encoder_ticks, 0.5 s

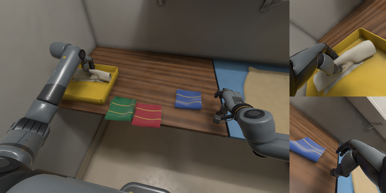R joints 77 94 -117 134 -14 -50 119, 523 -240 80, 38 0 -93, 93 0 38, 60, tips 17 9 124, 27 85 125, 6 85 125, -13 40 67. L joints 25 41 -1 82 40 -72 4, 649 446 42, -4 -2 -100, -100 -1 4, 8, tips 16 -32 124, 24 -57 125, 6 -55 124, -13 -42 60. Torso joints 597. Base. Head 11 50. Camera 125 15 547, 62 13 -77, 20 -98 0
2923,3112,716,3572,1890,1483,3400,60,17,9,124,27,85,125,6,85,125,-13,40,67,2331,2517,2036,2983,2503,1224,2091,8,16,-32,124,24,-57,125,6,-55,124,-13,-42,60,597,0,0,2048,2178,2622

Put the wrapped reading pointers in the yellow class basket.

2923,3112,716,3572,1890,1483,3400,60,17,9,124,27,85,125,6,85,125,-13,40,66,2329,2518,2038,2989,2503,1221,2093,22,17,-26,124,26,-68,125,6,-68,125,-13,-40,66,597,0,0,2048,2178,2623
